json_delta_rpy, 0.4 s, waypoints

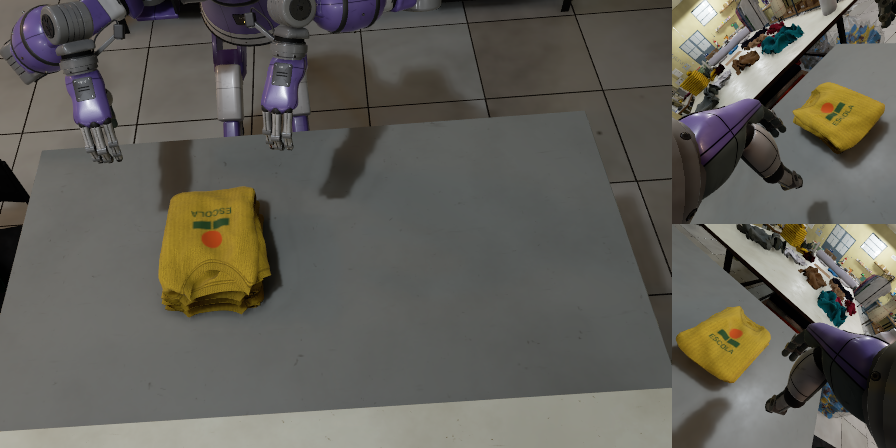R 555 -210 263, 0 1 -100, 99 17 0, 73, tips 15 3 125, 21 91 126, 4 91 125, -13 91 121. L 554 110 263, 0 0 -100, -96 26 0, 72, tips 15 -3 125, 21 -90 126, 4 -90 126, -13 -91 122. Base. Camera 1464 228 1237, -57 -2 -82, 5 100 -6

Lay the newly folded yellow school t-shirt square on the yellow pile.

{"done": true}
